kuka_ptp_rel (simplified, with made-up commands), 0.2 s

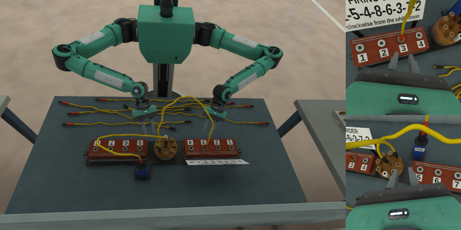R joints 100 35 -102 107 57 -58 65, 681 -80 160, 64 22 -73, 34 -94 1, 28. L joints 97 56 -103 113 64 -51 45, 648 224 119, 57 -24 -79, -39 -92 0, 28. Torso joints 574. Base. Camera 1135 -38 945, -58 8 -81, 4 100 7

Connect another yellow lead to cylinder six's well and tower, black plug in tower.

R: PTP_REL {A1 3.01, A2 5.42, A3 -0.18, A4 3.52, A5 13.16, A6 -0.96, A7 -13.25}
L: PTP_REL {A1 2.71, A2 -0.80, A3 -0.27, A4 -0.02, A5 11.31, A6 -5.43, A7 -10.44}
